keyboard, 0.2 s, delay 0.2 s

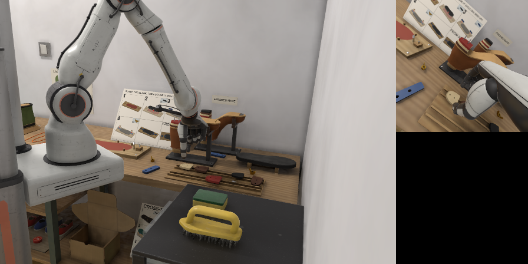R -27 483 1312, -2 100 1, 20 0 98, 34, tips 21 28 176, 22 105 178, 9 62 105, -14 57 94, -30 55 85. Base. Camera 577, 1 29 96, 100 -5 0

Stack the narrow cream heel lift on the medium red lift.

> d2 f6 s1 e1
